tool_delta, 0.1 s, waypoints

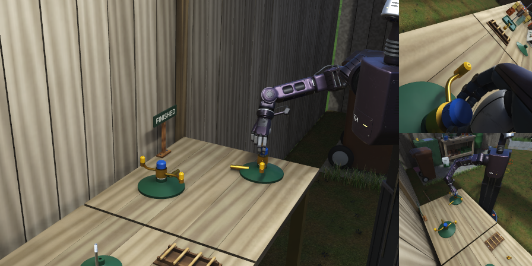R 262 746 1670, 1 100 0, -33 0 -94, 30, tips 12 18 104, 20 61 105, 5 60 105, -8 34 55, -18 33 50. Base. Camera 849, 1 38 92, 100 -3 0

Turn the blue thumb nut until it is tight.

R504499500500499604482t502517496i499490498m500490497r500500497l501501497 B500501500
